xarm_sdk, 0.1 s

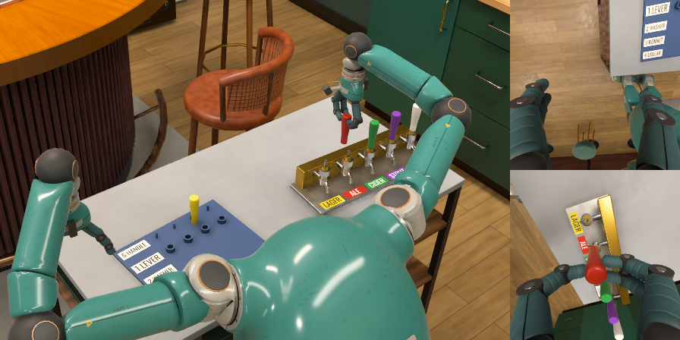R 510 -418 235, 0 1 -100, 99 -16 0, 18, tips 0 -19 129, 12 16 131, -12 17 131. L 276 421 307, 0 -1 -100, 0 -100 1, 126, tips 0 75 145, 12 -74 147, -12 -74 147. Base. Camera -745 634 1335, 67 -41 -62, -50 -87 4
right.set_servo_cartesian([510.4, -417.8, 234.8, 179.9, -0.4, 81.0])
right.set_gripper_position(123)
right.move_thumb(0.0, -18.8, 128.8)
right.move_index(11.5, 16.5, 130.8)
right.move_middle(-11.5, 16.6, 130.8)
left.set_servo_cartesian([276.1, 421.0, 307.4, 179.6, 0.3, 0.1])
left.set_gripper_position(850)
left.move_thumb(0.0, 75.1, 145.4)
left.move_index(11.5, -74.1, 146.5)
left.move_middle(-11.5, -74.1, 146.5)
base.move(0.0, 0.0, 0.0)

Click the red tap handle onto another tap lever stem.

right.set_servo_cartesian([509.4, -444.7, 225.8, 179.8, -0.1, 81.0])
right.set_gripper_position(24)
right.move_thumb(0.0, -7.2, 122.9)
right.move_index(11.5, 5.6, 124.0)
right.move_middle(-11.5, 4.8, 124.8)
left.set_servo_cartesian([276.2, 421.2, 307.3, 179.6, 0.3, 0.1])
